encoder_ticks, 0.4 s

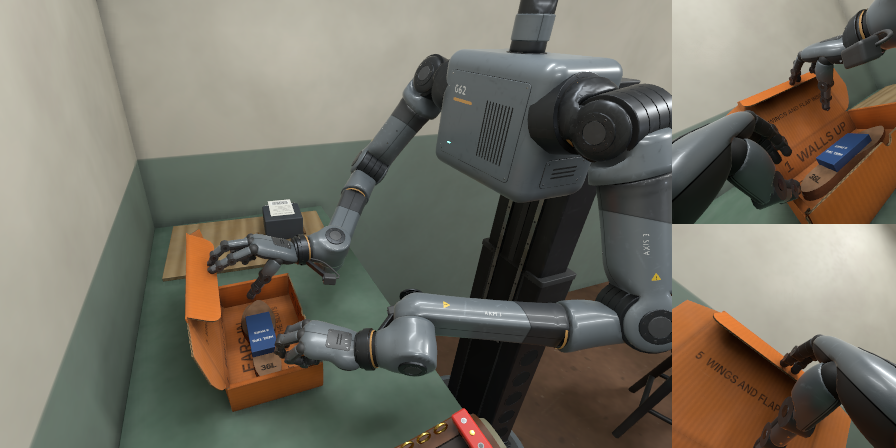R joints 22 27 -58 83 -71 -55 113, 628 -41 1038, 82 0 -57, 57 0 82, 93, tips 17 -13 122, 28 96 126, 6 98 125, -13 40 67. L joints -9 27 -26 109 37 -16 -4, 538 115 958, 42 -44 -79, -77 29 -57, 32, tips 17 -22 124, 26 -71 125, 6 -71 125, -13 -40 67. Torso joints 827. Base. Camera 642 586 1495, -31 -82 -48, -94 34 2
2299,2355,1388,2990,1237,1422,3328,93,17,-13,122,28,96,126,6,98,125,-13,40,67,1950,2360,1752,3283,2466,1871,1998,32,17,-22,124,26,-71,125,6,-71,125,-13,-40,67,827,0,0,2048

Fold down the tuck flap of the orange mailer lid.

2311,2352,1385,2965,1184,1401,3372,92,17,-13,122,28,94,127,6,99,127,-13,40,67,1952,2359,1751,3280,2467,1872,1998,32,17,-22,124,26,-71,125,6,-71,125,-13,-40,67,827,0,0,2048
